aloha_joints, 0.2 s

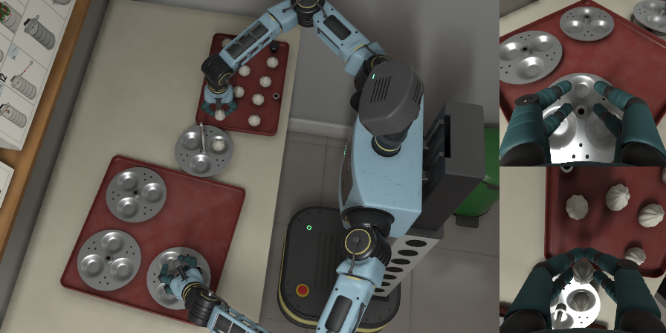R joints 98 50 -110 98 -91 79 39, 491 -250 818, 0 -9 -100, -99 -16 1, 0, tips 19 -5 130, 19 9 130, -19 23 131, -19 -21 131. L joints 58 78 -78 104 -67 32 -135, 524 266 817, 48 -57 -67, -77 -64 0, 29, tips 19 22 131, 19 -23 131, -19 -23 131, -19 23 131. Torso joints 609. Base. Camera 305 699 2390, 4 -44 -90, -99 -14 3
[1.019, 1.357, -1.358, 1.809, -1.178, 0.563, -2.362, 0.26, 0.019, 0.022, 0.131, 0.019, -0.023, 0.131, -0.019, -0.023, 0.131, -0.019, 0.023, 0.131, 1.708, 0.867, -1.923, 1.714, -1.581, 1.374, 0.675, 0.00, 0.019, -0.005, 0.130, 0.019, 0.009, 0.130, -0.019, 0.023, 0.131, -0.019, -0.021, 0.131, 0.609, 0.000, 0.000, 0.000]

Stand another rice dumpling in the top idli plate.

[1.018, 1.358, -1.358, 1.811, -1.176, 0.562, -2.364, 0.26, 0.019, 0.022, 0.131, 0.019, -0.022, 0.131, -0.019, -0.022, 0.131, -0.019, 0.023, 0.131, 1.668, 0.595, -1.862, 1.415, -1.535, 1.358, 0.073, 0.00, 0.019, -0.004, 0.129, 0.019, 0.006, 0.129, -0.019, 0.018, 0.130, -0.019, -0.017, 0.130, 0.609, 0.000, 0.000, 0.000]
